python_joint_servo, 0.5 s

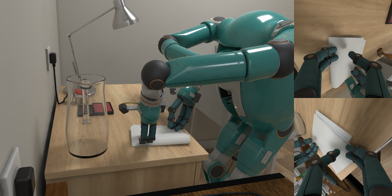R joints 97 8 -81 87 42 -75 -102, 460 214 23, 51 28 -81, -71 -39 -58, 13, tips 0 -16 146, 12 15 146, -12 14 146. L joints 82 63 -67 62 -62 77 -86, 581 279 37, -5 -49 -87, -11 -86 49, 26, tips 0 22 145, 12 -23 146, -12 -19 146. Torso joints 442. Camera 779 946 372, -27 -91 -31, -96 27 5
right.servo_j([1.693, 0.137, -1.409, 1.522, 0.728, -1.301, -1.785])
right.gripper.move(0.013)
right.move_thumb(0.000, -0.016, 0.146)
right.move_index(0.012, 0.015, 0.146)
right.move_middle(-0.012, 0.014, 0.146)
left.servo_j([1.427, 1.104, -1.165, 1.086, -1.080, 1.341, -1.508])
left.gripper.move(0.026)
left.move_thumb(0.000, 0.022, 0.145)
left.move_index(0.012, -0.023, 0.146)
left.move_middle(-0.012, -0.019, 0.146)
torso.move(0.442)

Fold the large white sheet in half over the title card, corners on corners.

right.servo_j([1.694, 0.137, -1.409, 1.520, 0.728, -1.299, -1.786])
right.gripper.move(0.016)
right.move_thumb(0.000, -0.016, 0.145)
right.move_index(0.012, 0.016, 0.147)
right.move_middle(-0.012, 0.018, 0.147)
left.servo_j([1.415, 1.092, -1.165, 1.069, -1.086, 1.333, -1.520])
left.gripper.move(0.032)
left.move_thumb(0.000, 0.024, 0.146)
left.move_middle(-0.012, -0.027, 0.148)
